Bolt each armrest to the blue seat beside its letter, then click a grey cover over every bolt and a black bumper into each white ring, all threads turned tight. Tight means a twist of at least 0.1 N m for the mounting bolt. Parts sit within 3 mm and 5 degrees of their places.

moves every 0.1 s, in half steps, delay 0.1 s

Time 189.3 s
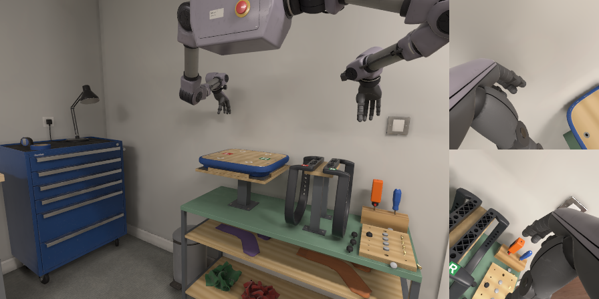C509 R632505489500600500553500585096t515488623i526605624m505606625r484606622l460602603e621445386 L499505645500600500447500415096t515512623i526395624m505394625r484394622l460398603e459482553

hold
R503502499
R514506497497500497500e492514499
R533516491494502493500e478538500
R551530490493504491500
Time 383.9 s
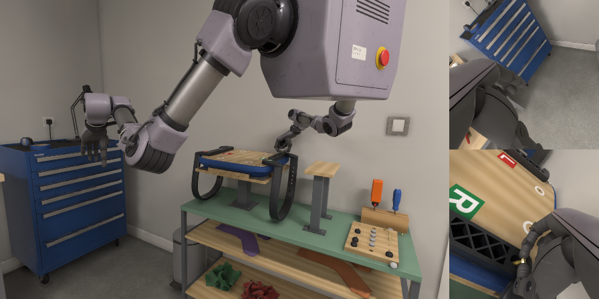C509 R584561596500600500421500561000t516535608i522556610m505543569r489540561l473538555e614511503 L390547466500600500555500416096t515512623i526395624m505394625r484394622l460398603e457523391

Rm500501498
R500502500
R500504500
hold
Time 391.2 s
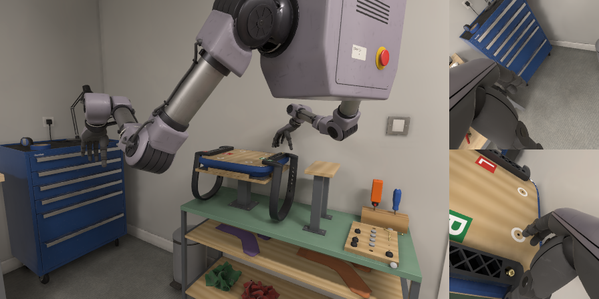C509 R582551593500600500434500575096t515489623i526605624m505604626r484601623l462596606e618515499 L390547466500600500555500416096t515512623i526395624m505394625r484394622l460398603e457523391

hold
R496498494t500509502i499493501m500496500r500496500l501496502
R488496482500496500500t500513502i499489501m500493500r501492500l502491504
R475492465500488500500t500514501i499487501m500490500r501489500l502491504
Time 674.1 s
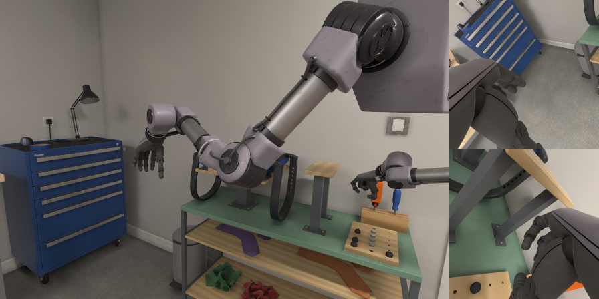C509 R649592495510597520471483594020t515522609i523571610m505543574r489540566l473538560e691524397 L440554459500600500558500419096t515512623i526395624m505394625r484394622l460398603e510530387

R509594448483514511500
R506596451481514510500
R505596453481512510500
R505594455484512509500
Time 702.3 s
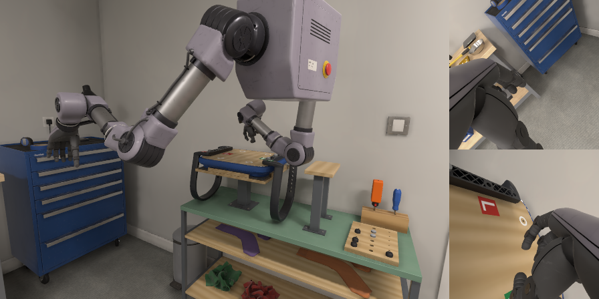C509 R540542572517597517485485598020t515522608i523571609m505543574r489540566l473537559e579541483 L365546462500600500572500431096t515512623i526395624m505394625r484394622l460398603e447523404

R597494454516536493500
R597494454516536493500
R593494454516534491500
R588494457516534491500
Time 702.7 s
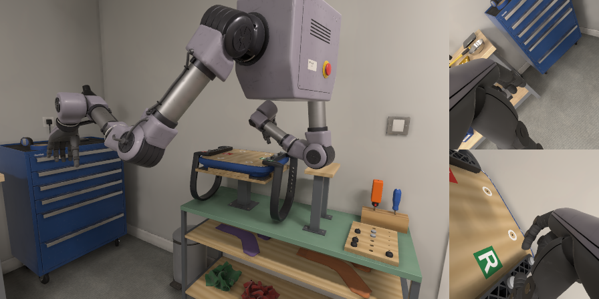C509 R561540562526594523509474596020t515522608i523571609m505543574r489540566l473537559e594538471 L365547462500600500572500431096t515512623i526395624m505394625r484394622l460398603e447523404

R586496456516534491500
R581494456517534489500
R583494453518534488500
R578494449519532490500
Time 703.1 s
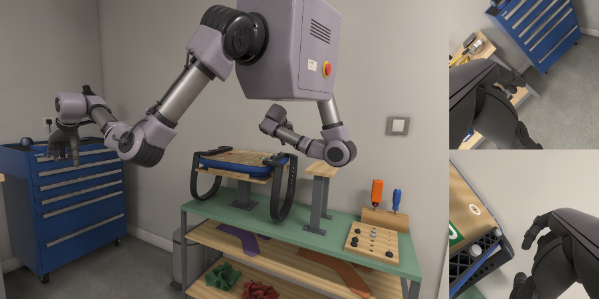C509 R580539553538589527530461587020t515522608i523571609m505543574r489540566l473537559e607532461 L365547462500600500572500431096t515512623i526395624m505394625r484394622l460398603e447523404

R577494446521532491500
R574494443521532491500
R571498439521532491500
R568504434521532489500
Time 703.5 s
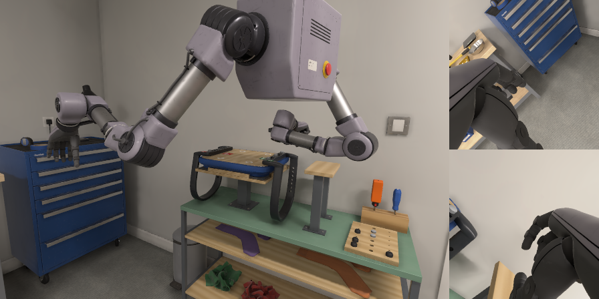C509 R596537542549582529546447571020t515522608i523571609m505543574r489540566l473537559e617523450 L365547462500600500572500431096t515512623i526395624m505394625r484394622l460398603e447523404

R565510433521530489500
R560514433523528490500
R562520429524528488500
R562526428524526488500
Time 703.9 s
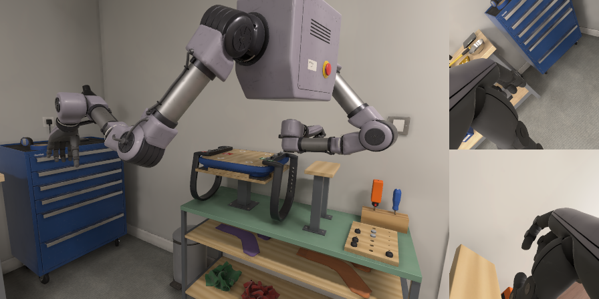C509 R610539528561573531554433550020t515522608i523571609m505543574r489540566l473537559e623513440 L365547462500600500572500431096t515512623i526395624m505394625r484394622l460398603e447523404

R563534426524524488500
R564540422521524491500
R566548425517522496500
R563554430513520499500
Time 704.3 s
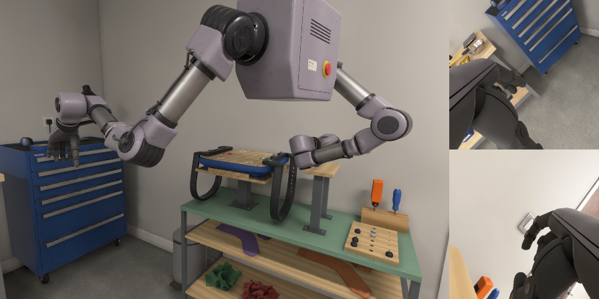C509 R624546512572562530556422529020t515522608i523571609m505543574r489540566l473537559e625505433 L365547462500600500572500431096t515512623i526395624m505394625r484394622l460398603e447523404

R558564434507518503500
R552574437506514507500
R546582441504512512500
R541588445503510514500
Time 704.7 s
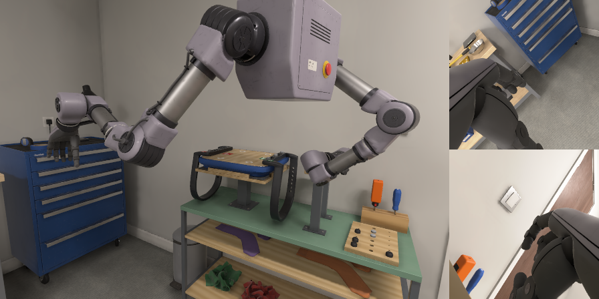C509 R637560498574562526560422517020t515522608i523571609m505543574r489540566l473537559e625502430 L365547462500600500572500431096t515512623i526395624m505394625r484394622l460398603e447523404

R534592451502508518500
R531594454500506522500
R534594457498506527500
R538594463497508529500
